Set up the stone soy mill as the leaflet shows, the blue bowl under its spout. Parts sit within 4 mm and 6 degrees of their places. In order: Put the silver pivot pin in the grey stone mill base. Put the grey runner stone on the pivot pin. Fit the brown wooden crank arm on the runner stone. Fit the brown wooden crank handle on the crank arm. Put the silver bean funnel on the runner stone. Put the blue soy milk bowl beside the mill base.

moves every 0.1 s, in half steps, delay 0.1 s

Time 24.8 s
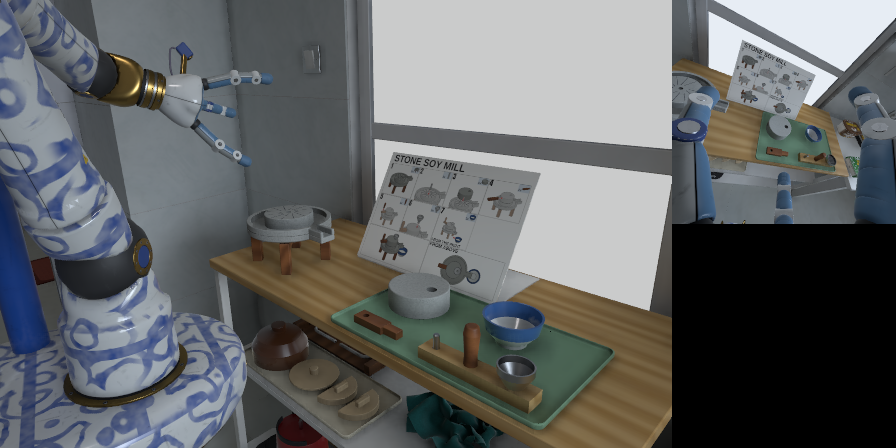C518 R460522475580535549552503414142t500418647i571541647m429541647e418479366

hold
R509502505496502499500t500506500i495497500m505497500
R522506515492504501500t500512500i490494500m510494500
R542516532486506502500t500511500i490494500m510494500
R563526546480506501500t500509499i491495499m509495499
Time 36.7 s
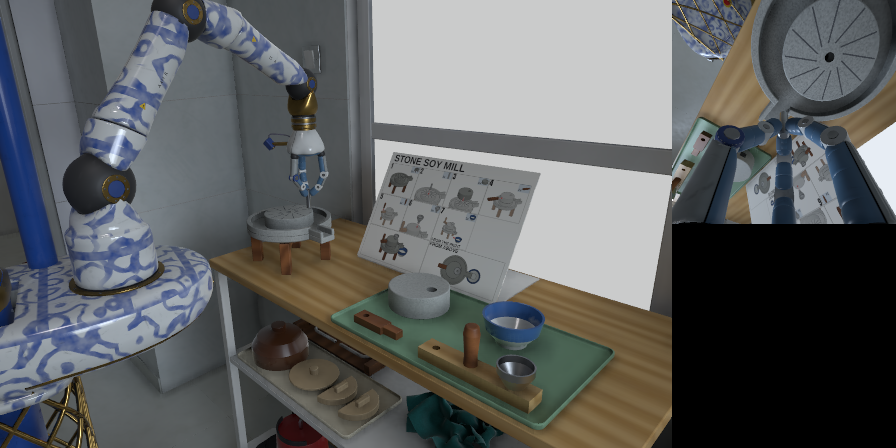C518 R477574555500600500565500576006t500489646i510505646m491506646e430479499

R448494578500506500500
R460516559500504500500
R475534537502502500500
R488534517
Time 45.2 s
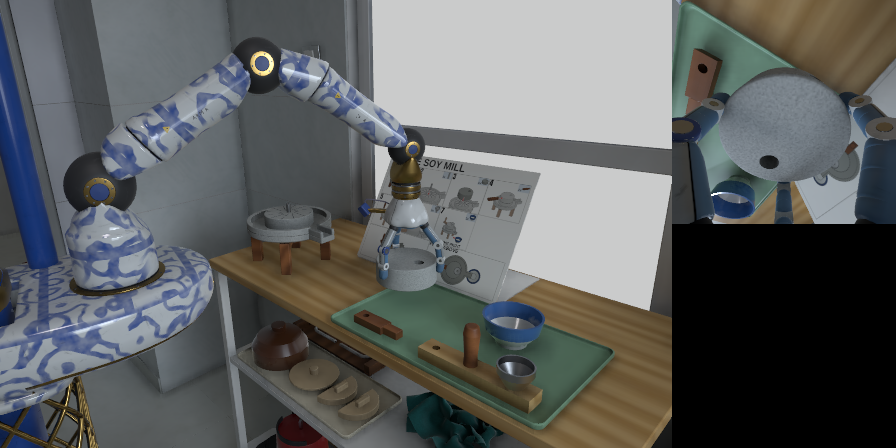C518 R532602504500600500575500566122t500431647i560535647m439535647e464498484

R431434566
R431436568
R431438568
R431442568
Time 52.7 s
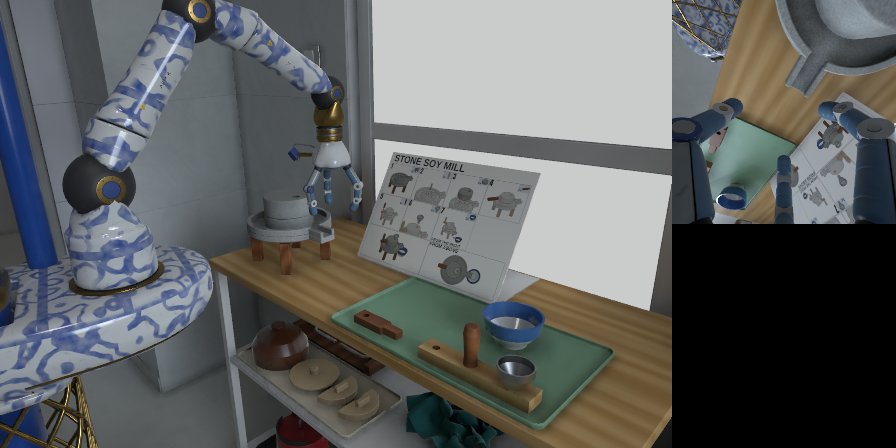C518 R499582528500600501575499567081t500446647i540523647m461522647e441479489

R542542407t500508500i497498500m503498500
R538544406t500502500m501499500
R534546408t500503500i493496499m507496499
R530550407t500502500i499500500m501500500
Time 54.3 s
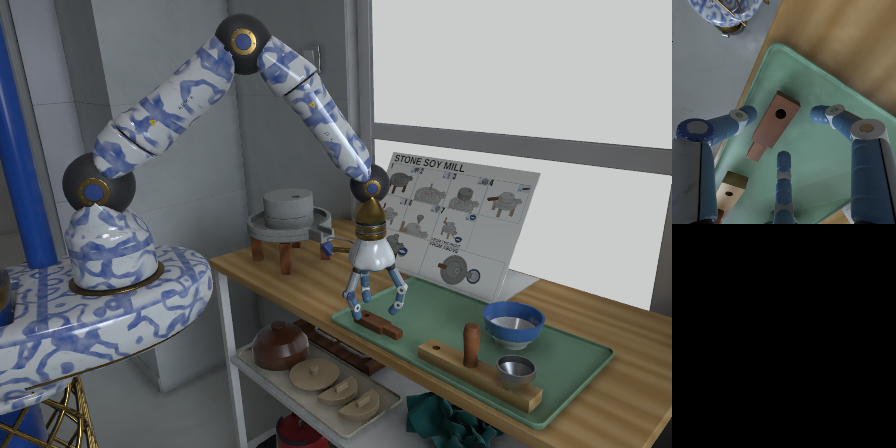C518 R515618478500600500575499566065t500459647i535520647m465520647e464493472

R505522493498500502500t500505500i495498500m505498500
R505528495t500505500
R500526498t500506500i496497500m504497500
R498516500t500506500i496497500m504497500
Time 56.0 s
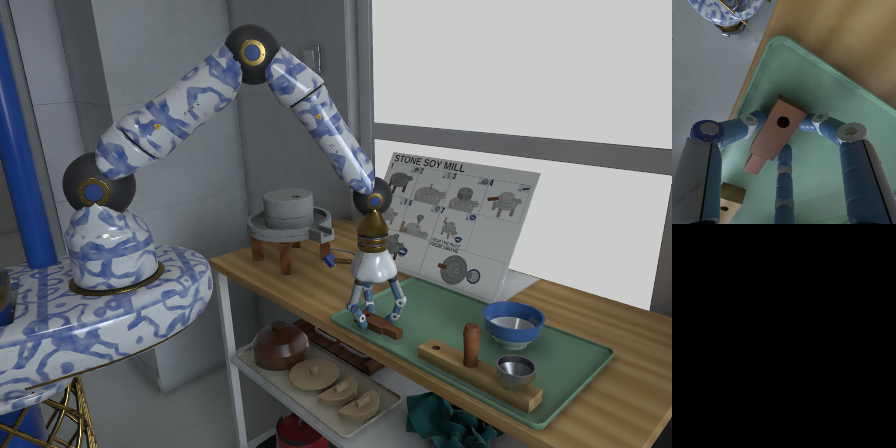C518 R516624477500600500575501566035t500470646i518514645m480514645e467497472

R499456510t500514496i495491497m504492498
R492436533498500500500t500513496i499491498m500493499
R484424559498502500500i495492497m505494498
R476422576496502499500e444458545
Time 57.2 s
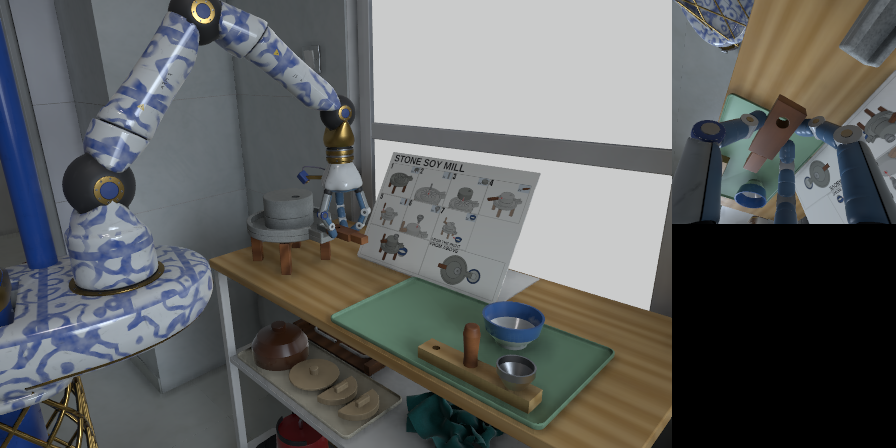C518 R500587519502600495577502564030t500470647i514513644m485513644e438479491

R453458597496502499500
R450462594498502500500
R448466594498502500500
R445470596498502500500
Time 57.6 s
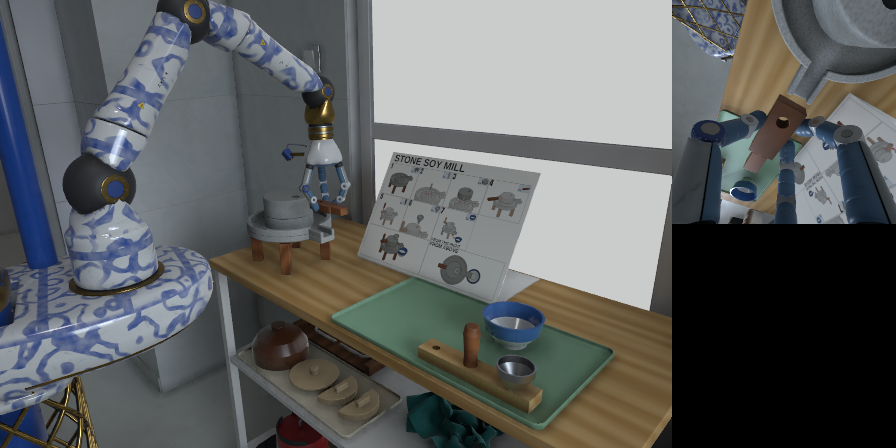C518 R487577542502600492578503562030t500470647i514513644m485513644e432479498

R443474596498502498500m503493498
R441476595498502498500
R439480595496502499500
R437486595
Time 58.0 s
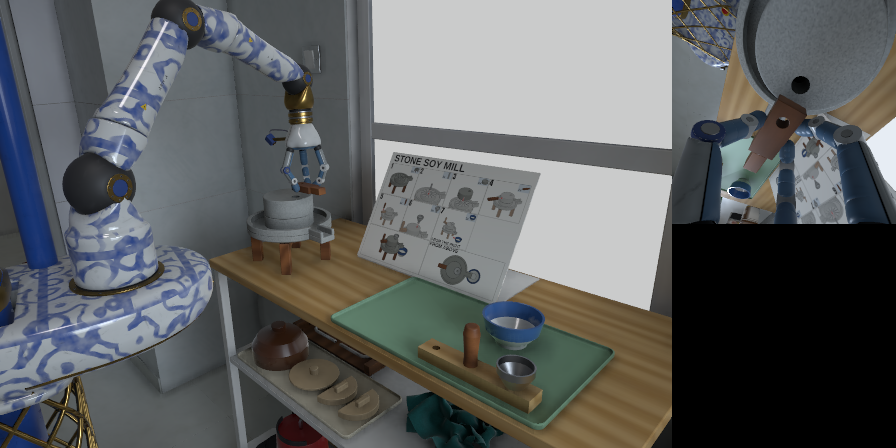C518 R476572560503599490579504561030t500470647i514513644m485513644e427483507

R434492594498502500500
R432496592498502498500
R430502592498502498500
R428510590498502498500
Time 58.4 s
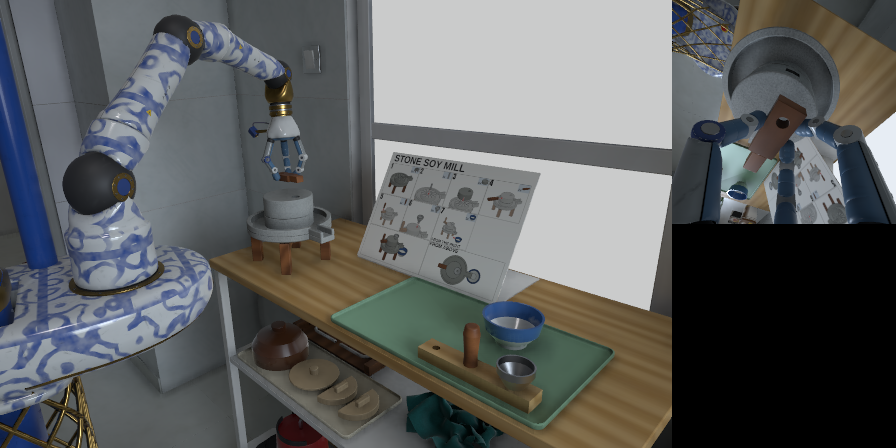C518 R462571580504599487580505560030t500470647i514513644m484513644e423492518

R427520585
R430532578498502500500
R435544568498502500500
R456556545
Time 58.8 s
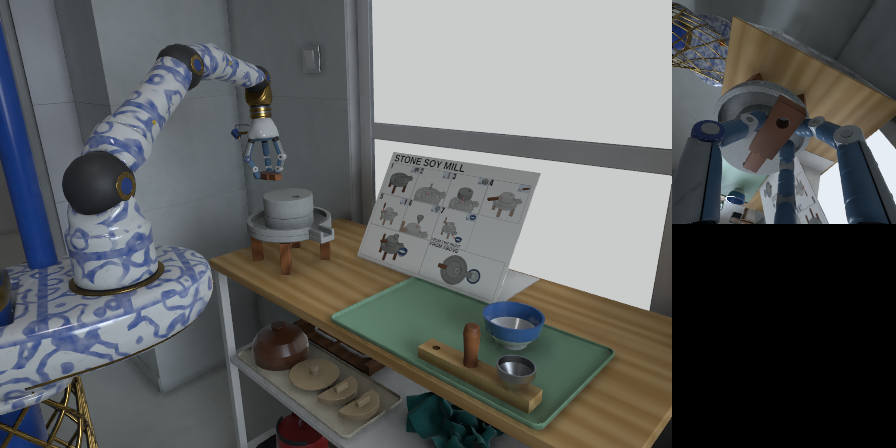C518 R446576597504599485581506558030t500470647i514513644m484513644e418508531

R480558518500500500500
R496544499
R503530494
R505514495
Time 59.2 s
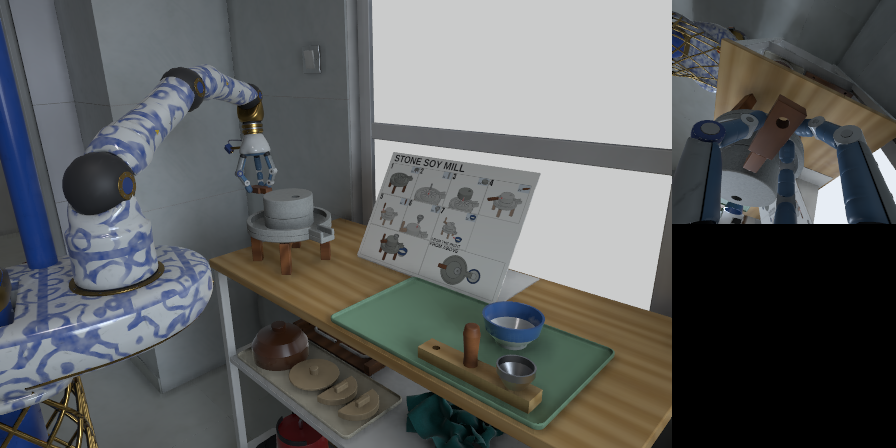C518 R442587601504599484581506558030t500470647i514513644m484513644e418512533

hold
Ri496492497m504494497
hold
R500500498500500498500
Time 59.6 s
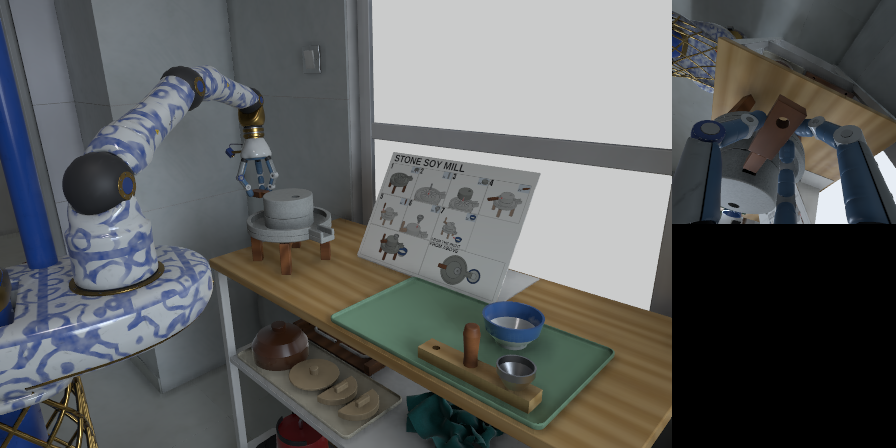C518 R442588600504599485581506558030t500470647i514513644m485513644e418512533

R503502492499500496500
R508504487497498494500
R510506487497498496500
R509506493
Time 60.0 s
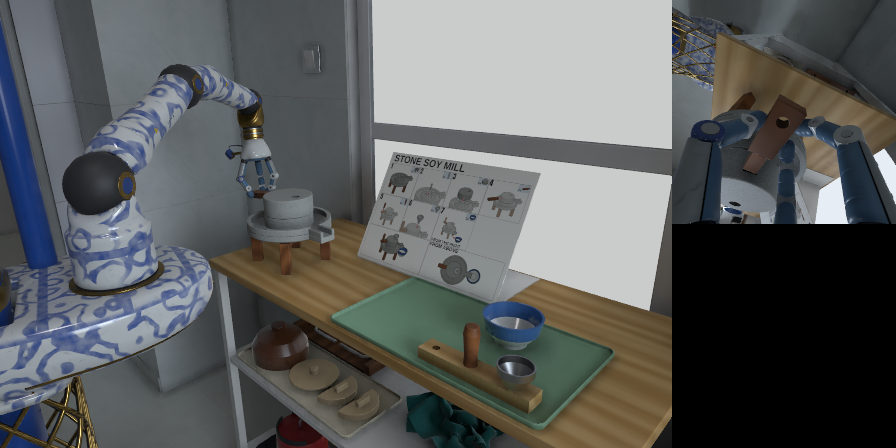C518 R443589598507598483581504559029t500470647i514513644m485513644e417511532

R508506497
R508504499
R506500497
R505498495502498502500
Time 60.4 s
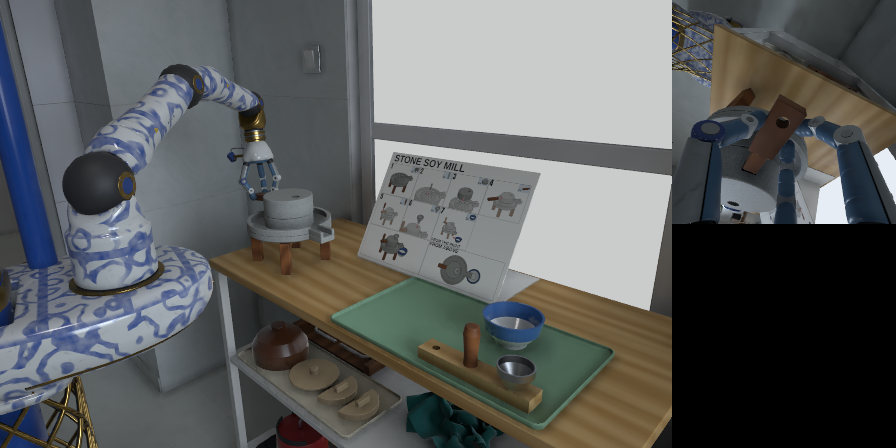C518 R445590598508598483581504559029t500470647i514513644m485513644e418511532

R504492488507494505500
R504488482511490507500
R507486479511490509500
R509488477511490509500
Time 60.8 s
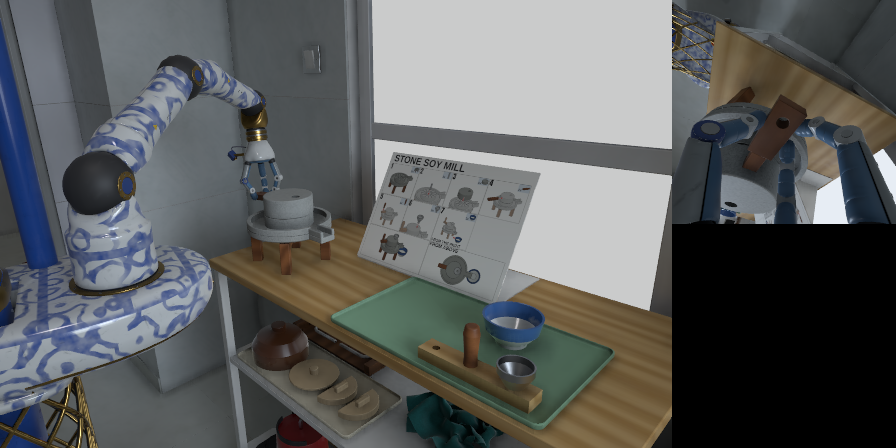C518 R446588595504599489577504563029t500470647i514513644m485513643e419503527

R513492477509492507500
R513494477505494505500
R510498485
R507498491e498496498
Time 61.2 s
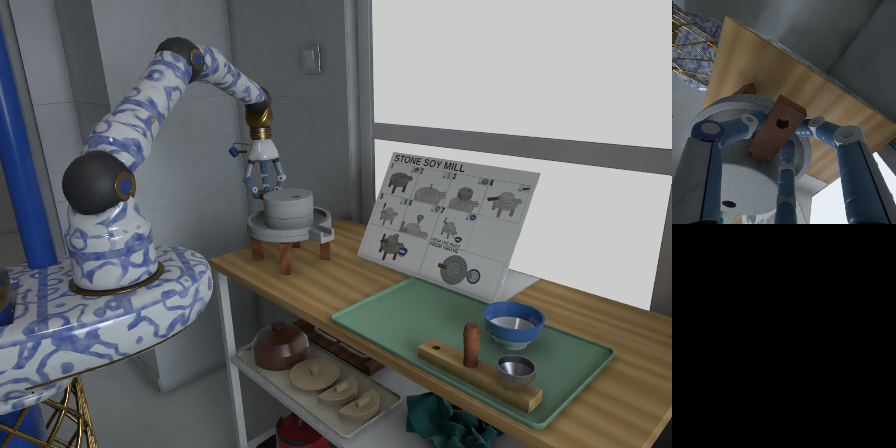C518 R448587591500600494574504567029t500470647i514513644m485513643e421497523

Re496500501
hold
hold
Rt500507498i498496499m501497499
R500498498500498500500t500501500i499500500m501500500
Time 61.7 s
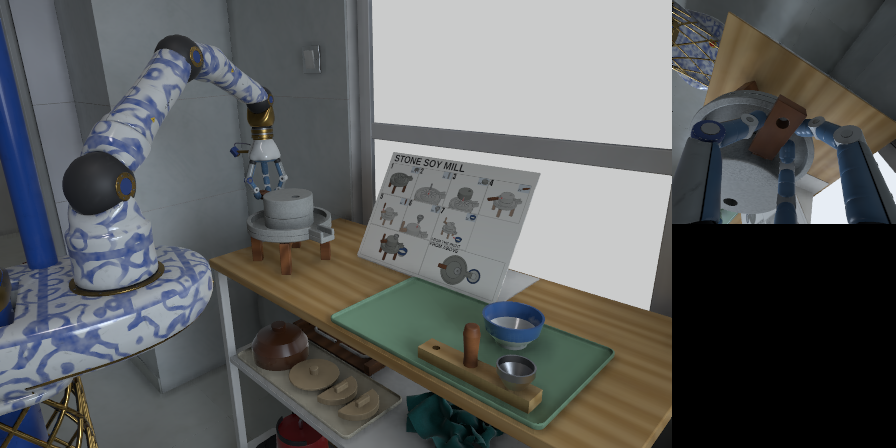C518 R449587590500600494574504567030t500470647i514514644m485514644e421497523

Rt500499500i501500500m499500500
R500498500500502500500t500498500i502500500m498501500
Rt500498500i503501500m497501500
R500496500t500498499i503501500m497501500
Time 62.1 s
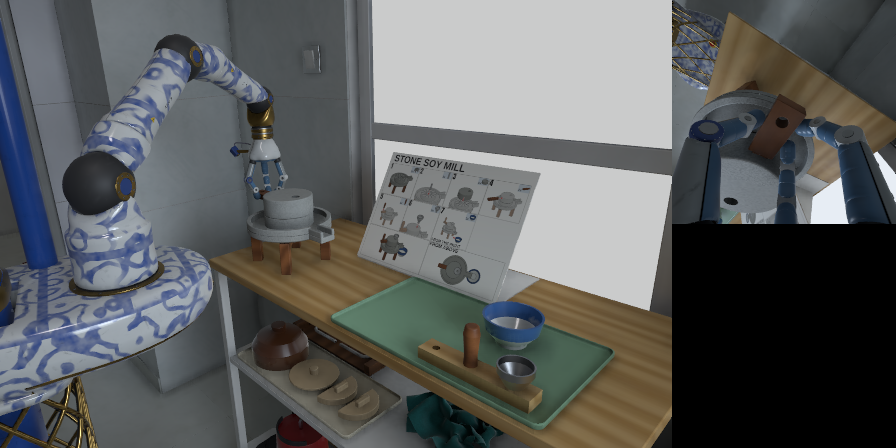C518 R449587590500600494574504567034t500467647i515514644m484515644e421497523

R500480498t500494499i511504501m490503501
R502464496t500496499i512503502m489503502
R516454484t500499500i511502502m490502502
R534452468i507501501m493501502
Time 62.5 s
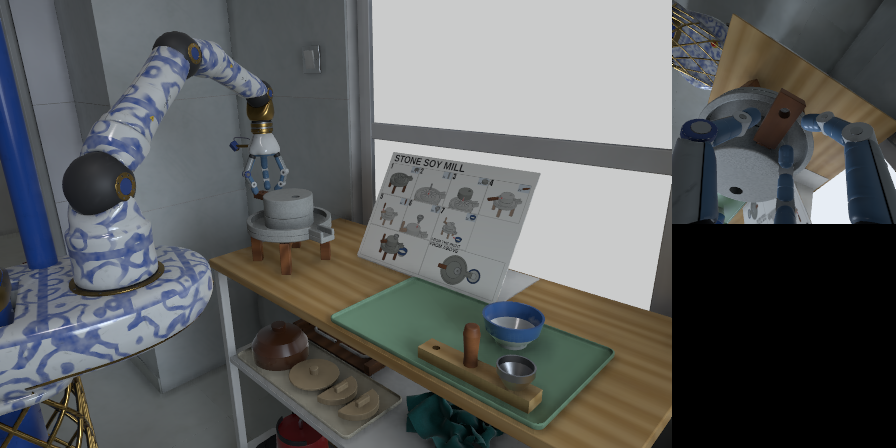C518 R450580589500600494574504567050t500463646i526517646m474517645e421494520

R553460444
R566472428i503500501
R573482419500500502500
R573490417
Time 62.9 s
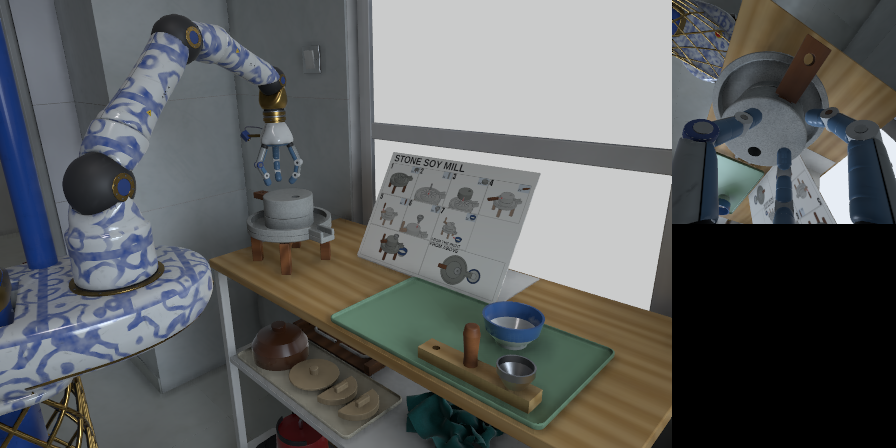C518 R464574575500600495574504567054t500465647i531518647m470518646e425486511

R571494414500500500500
R569494414
R567496414500500500500
R567500414
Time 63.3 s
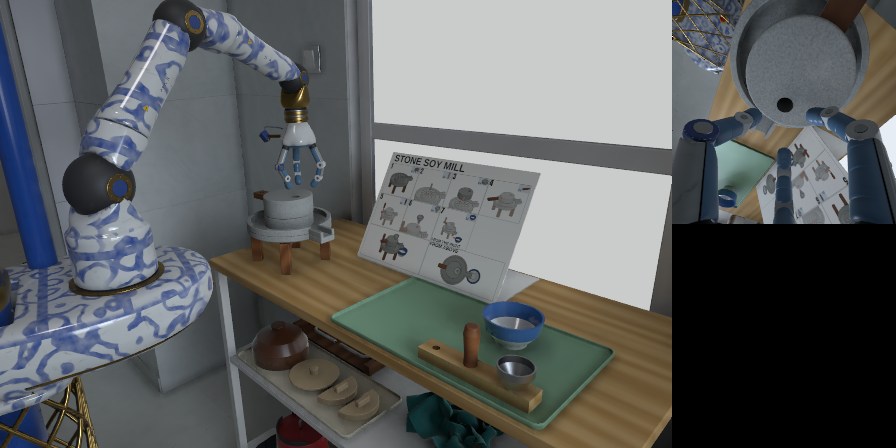C518 R479573557500600495574503567054t500465647i531518647m470518646e430481502

R568500412500500500500
R566502410
R564502409
R562504409500500500500
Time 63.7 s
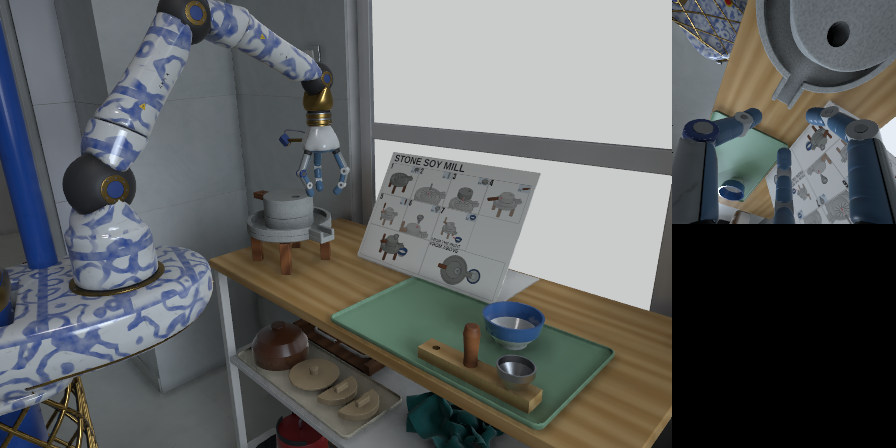C518 R493574538500600496574503567054t500465647i531518647m470518646e435479494

R562504409502502500500
R560506409
R560506407
R558508407500500500500
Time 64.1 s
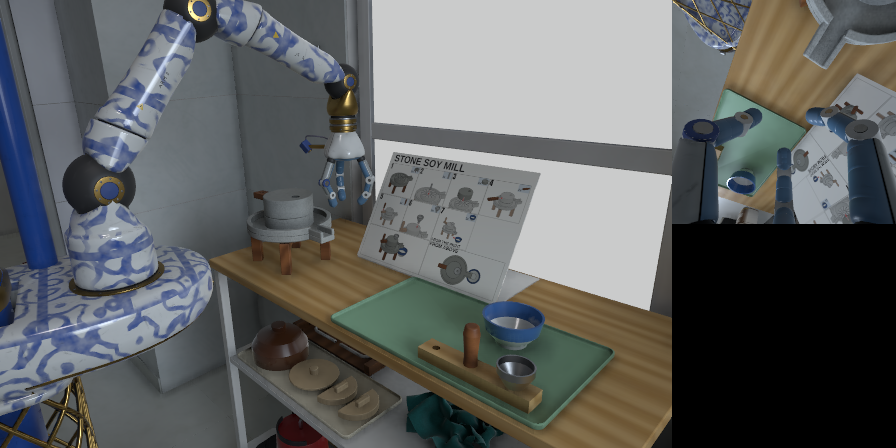C518 R509575516500600497574502567054t500465647i531518647m470518646e441479487

R556508406
R555510404
R555510404500500498500e531512476
R555510404
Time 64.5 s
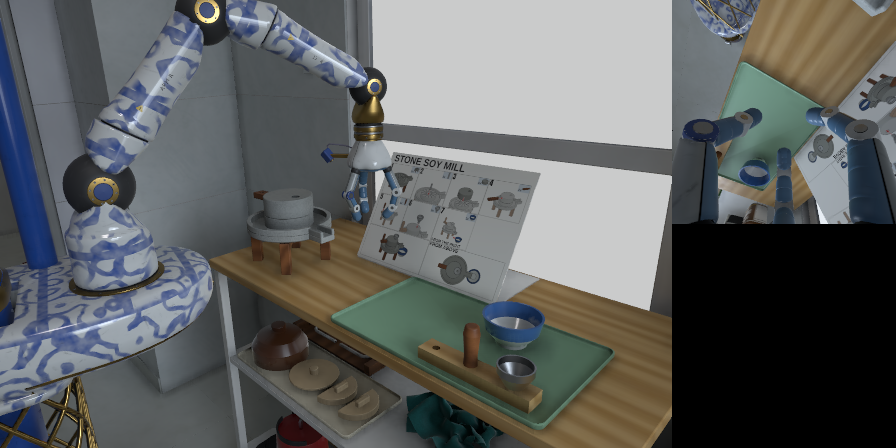C518 R521577496500600498574502567054t500465647i531518647m470518646e448481480

R553512404
R553514402502500500500
R551514404
R549516403
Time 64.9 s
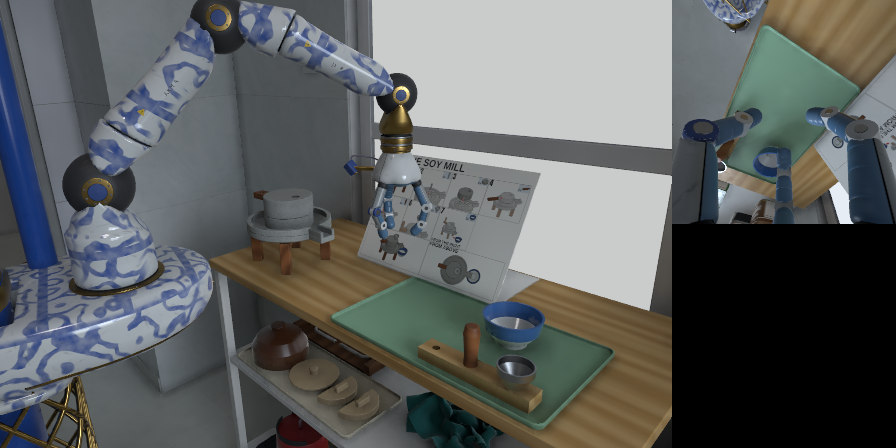C518 R531580478499600499574501567054t500465647i531518647m470518646e457485472

R547518403
R545518401
R543520401
R543522401500500498500
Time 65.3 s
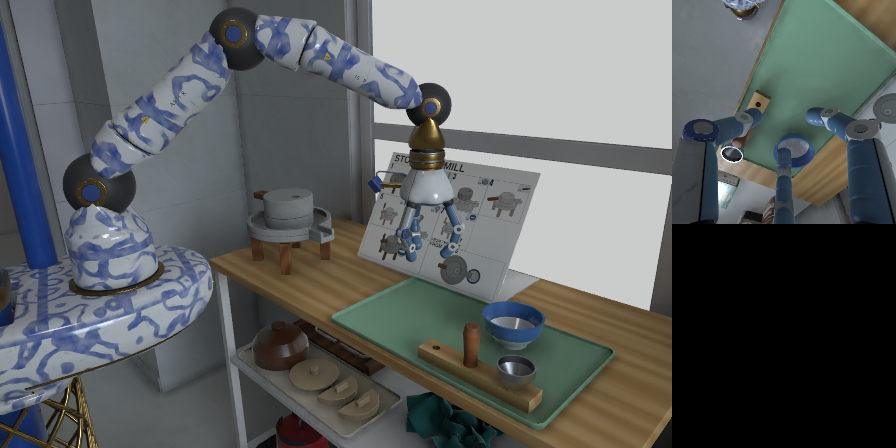C518 R541584457499600499574501567054t500465647i531518647m470518646e465493463

R541526400
R538532404
R533540414502500498500
R525544427
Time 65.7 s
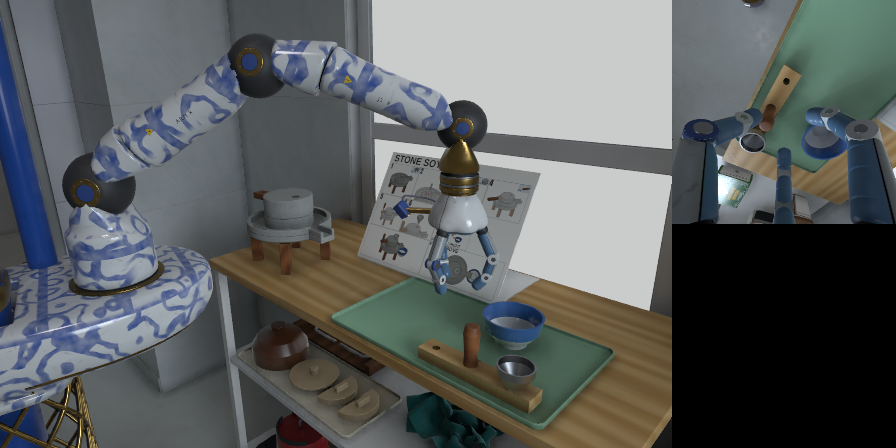C518 R550592435499600500574500567054t500465647i531518647m470518646e473504452

R516544454
R506538483
R500522498
R500508502
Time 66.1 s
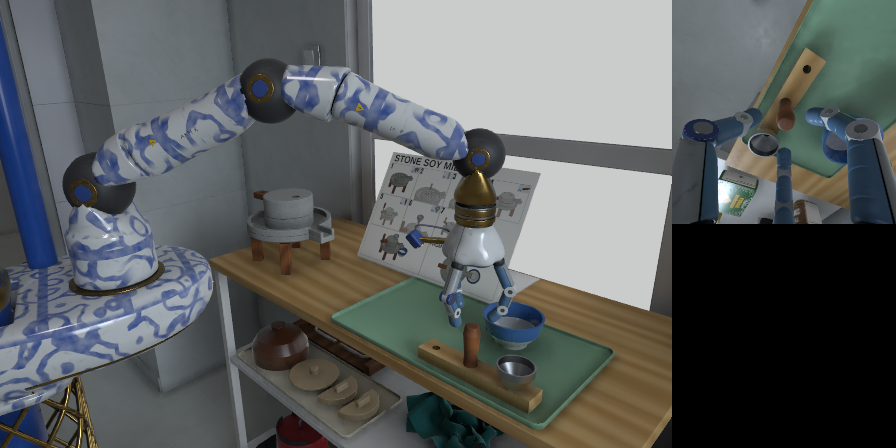C518 R551598431500600500574500567054t500465647i531518647m470518646e476511448

hold
hold
R504516499t500503500i497499500m502499500
R508534499t500505500i495497500m504498500
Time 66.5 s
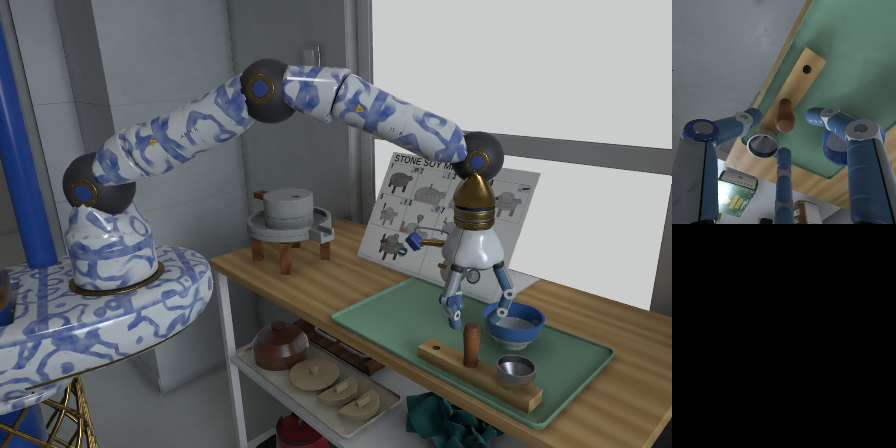C518 R552600431500600500574500567053t500465647i531517647m470517646e476511448

R508544499t500505500
R504540501t500505500i495497500m504497500
R500524500t500505500i495497500m504497500
Rt500505500i495497500m504497500
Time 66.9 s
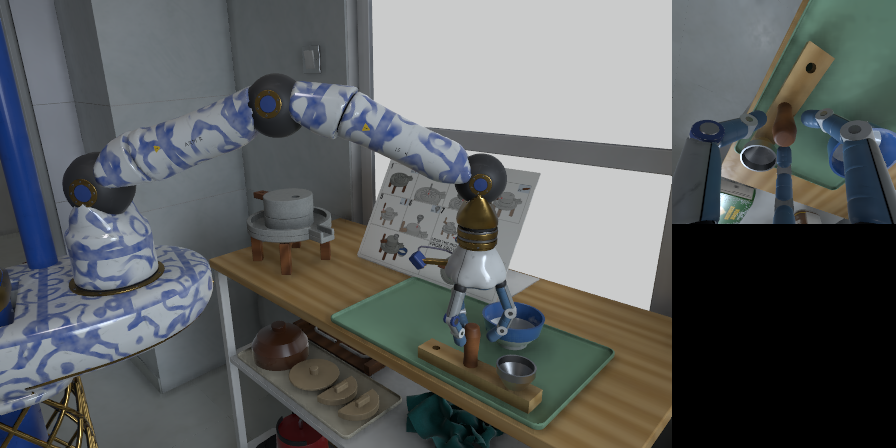C518 R553607431500600500574500567041t500472647i525514647m475515646e478516448

Rt500505500i495497500m504498500
Rt500505500i495497500m504498500
Rt500505500i495497500m504498500
Rt500505500i495497500m504498500
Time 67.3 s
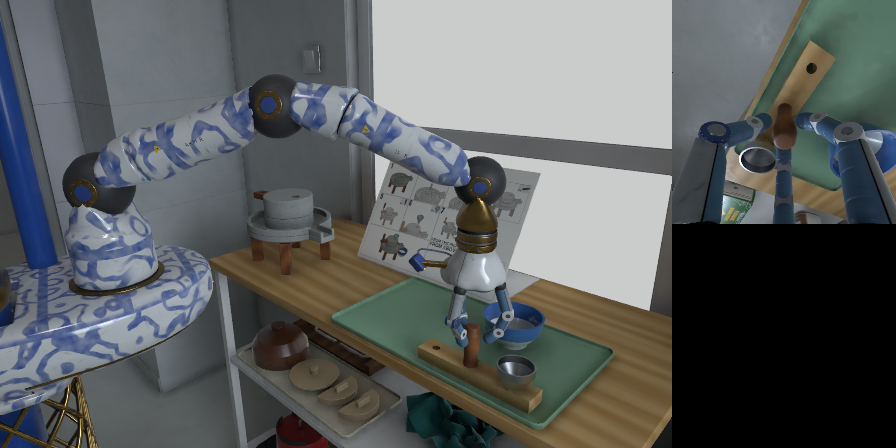C518 R553607431500600500574500567029t500478647i519511647m479512646e478516448

Rt500505500i495497500m504498500
Rt500505500i495497499m504498500
Rt500502499i496498498m503498499
Rt500507496i490494494m509494495
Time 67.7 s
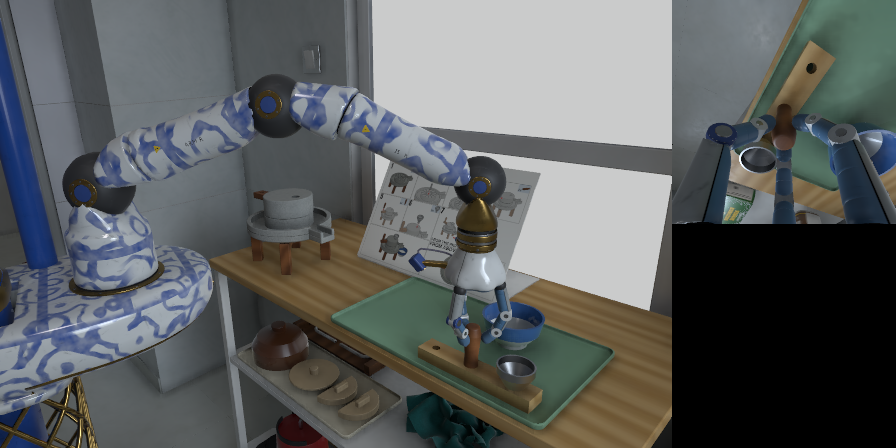C518 R553607431500600500574500567024t500481647i517509648m481511647e478516448

Rt500511494i484491491m515491492
Rt500513494i483490490m516491491
R500496500i484491491
R500480500
